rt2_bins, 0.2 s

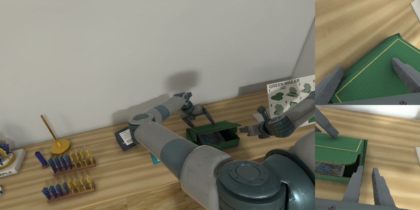R 538 -137 915, 69 0 -72, 0 -100 0, 22. L 691 27 861, 0 -54 -84, -42 -76 49, 115. Base. Camera -53 408 1645, 79 -12 -60, -22 -97 -8

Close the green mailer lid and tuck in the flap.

0 122 121 148 128 156 129 211 128 127 128 128 128 128 27 128 128 128
